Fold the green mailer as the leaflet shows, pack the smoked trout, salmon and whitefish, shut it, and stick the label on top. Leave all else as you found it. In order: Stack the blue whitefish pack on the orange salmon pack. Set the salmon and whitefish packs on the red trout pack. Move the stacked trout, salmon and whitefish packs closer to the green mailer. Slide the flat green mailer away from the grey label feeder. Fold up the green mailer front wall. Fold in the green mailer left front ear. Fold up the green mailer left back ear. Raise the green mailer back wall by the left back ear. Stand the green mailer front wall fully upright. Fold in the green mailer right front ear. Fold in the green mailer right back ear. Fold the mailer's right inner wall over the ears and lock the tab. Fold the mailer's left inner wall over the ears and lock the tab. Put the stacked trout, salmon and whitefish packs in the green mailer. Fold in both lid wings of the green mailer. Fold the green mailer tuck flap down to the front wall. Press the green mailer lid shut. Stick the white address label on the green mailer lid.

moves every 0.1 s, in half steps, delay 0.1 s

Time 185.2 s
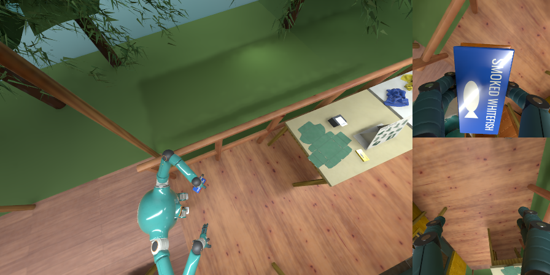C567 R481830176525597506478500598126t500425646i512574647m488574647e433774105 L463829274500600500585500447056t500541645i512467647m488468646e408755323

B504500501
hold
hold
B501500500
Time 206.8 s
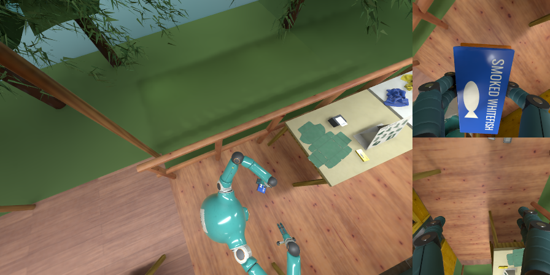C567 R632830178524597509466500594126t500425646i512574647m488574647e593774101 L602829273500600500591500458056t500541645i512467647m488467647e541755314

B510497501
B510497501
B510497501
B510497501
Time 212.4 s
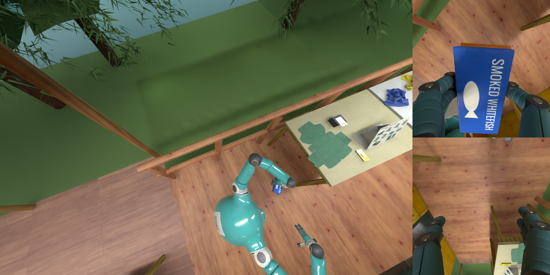C567 R666830176524597509464500593126t500425646i512574647m488574647e629774099 L634829270500600500592500460056t500541645i512467647m488467647e573755311

B507498501
B507498501
B508498501
B508498501
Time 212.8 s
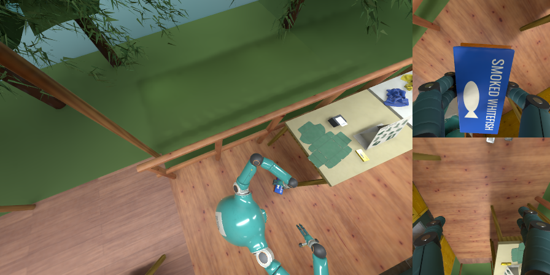C567 R669830176524597510464500593126t500425646i512574647m488574647e633774099 L637829270500600500592500460056t500541645i512467647m488467647e575755311

B508497500
B508497500
B508497501
B509498501
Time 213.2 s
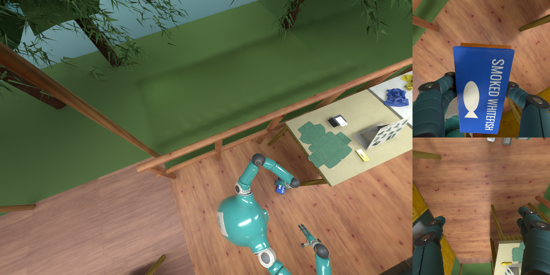C567 R673830176524597510463500593126t500425646i512574647m488574647e637774098 L640829270500600500592500460056t500541645i512467647m488467647e579755310

B509497501
B509497501
B509497501
B510497501
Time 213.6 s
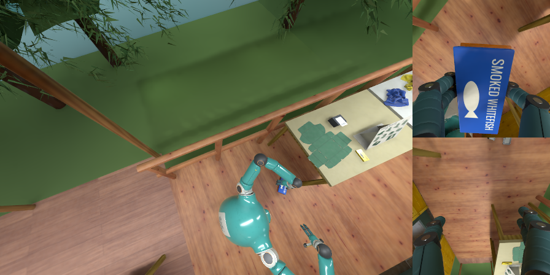C567 R677830176524597510463500593126t500425646i512574647m488574647e641774098 L644829270500600500592500461056t500541645i512467647m488467647e583755310

B510497501
B510497501
B511497501
B511496501
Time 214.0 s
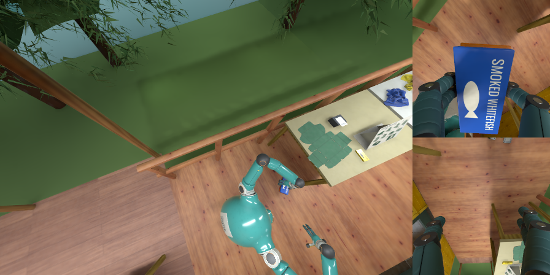C567 R682829176524597510463500593126t500425646i512574647m488574647e646774098 L649829270500600500592500461056t500541645i512467647m488467647e587755309

B511496501
B511496501
B511497502
B512497502
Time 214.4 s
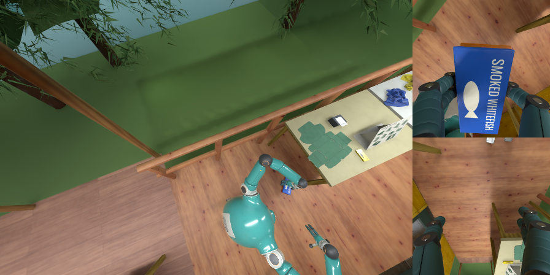C567 R687830176524597510462500593126t500425646i512574647m488574647e651774098 L653829269500600500592500461056t500541645i512467647m488467647e591755309

B512496501
B512496501
B512496501
B513496501
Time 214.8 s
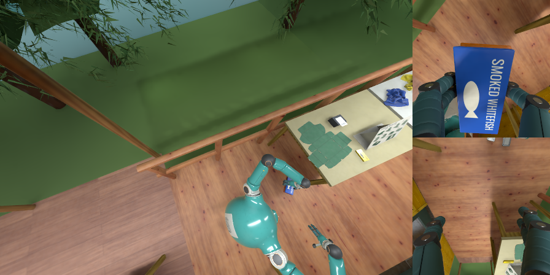C567 R692830175524597510462500593126t500425646i512574647m488574647e657774097 L659829269500600500592500462056t500541645i512467647m488467647e597755308

B513496501
B513496502
B513496502
B513496501
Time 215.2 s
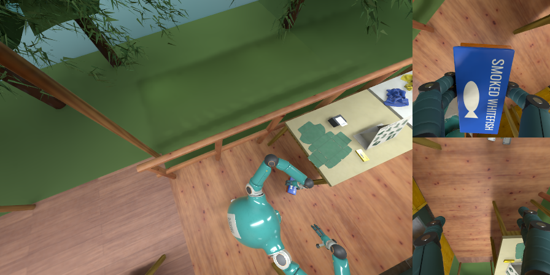C567 R698830176524597510462500592126t500425646i512574647m488574647e664774097 L664829269500600500592500462056t500541645i512467647m488467647e602755308

B514496501
B514495501
B514495502
B514496502
